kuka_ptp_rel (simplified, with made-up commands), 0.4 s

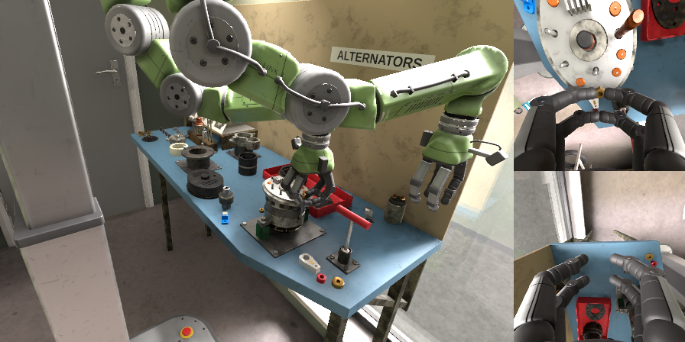R joints 22 6 47 51 133 131 -69, 526 -376 195, 0 0 -100, -100 1 0, 31, tips 19 -23 147, 18 23 146, -18 23 147, -18 -24 147. L joints -54 16 14 71 135 127 -7, 361 -179 132, 0 1 -100, 97 -26 0, 7, tips 18 12 130, 18 -11 130, -18 -5 129, -18 6 129. Torso joints 844. Base. Camera -97 -591 500, 54 72 -43, 81 -58 4

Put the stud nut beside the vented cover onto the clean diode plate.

R: PTP_REL {A1 0.00, A2 -0.06, A3 0.05, A4 0.04, A5 -0.02, A6 0.03, A7 -0.02}
R: GRIP(27.8)
R: SET_thumb({thumb_x 0.0, thumb_y 3.6, thumb_z 0.0})
R: SET_index({index_x 0.0, index_y -2.6, index_z -0.3})
R: SET_middle({middle_x 0.0, middle_y -2.7, middle_z -0.1})
R: SET_ring({ring_x 0.0, ring_y 2.7, ring_z 0.1})
L: PTP_REL {A1 -0.06, A2 -0.45, A3 0.42, A4 0.20, A5 -0.16, A6 0.20, A7 -3.10}
L: GRIP(0.0)
L: SET_index({index_x 0.0, index_y -1.4, index_z 0.9})
L: SET_middle({middle_x 0.0, middle_y -1.4, middle_z 0.3})
L: SET_ring({ring_x 0.0, ring_y 0.9, ring_z 0.4})
